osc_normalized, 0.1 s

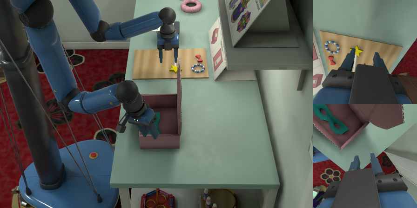R 442 -385 160, 30 8 -95, 83 -51 22, 35. L 513 147 102, 1 -1 -100, -100 0 -1, 56. Base. Camera 511 -1486 1279, -3 75 -66, 100 1 -3

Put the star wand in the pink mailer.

[0.000, 0.000, 0.000, 0.000, 0.000, 0.000, 0.27, 0.050, 0.140, -0.019, 0.002, 0.012, -0.002, -0.19, 0.000, 0.000, 0.000]
